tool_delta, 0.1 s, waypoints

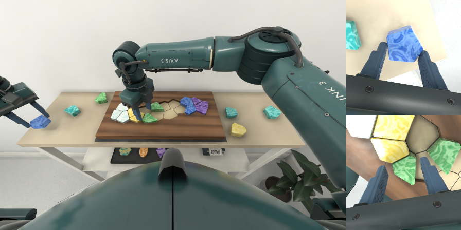R -110 360 318, 1 100 1, 48 -1 88, 51. L -492 358 282, 0 100 1, -64 1 -77, 49. Base. Head 0 50. Camera 423, 0 77 64, 100 0 0

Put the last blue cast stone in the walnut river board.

R482513499500500516511 L520476492499501493490 B500500500 E499499
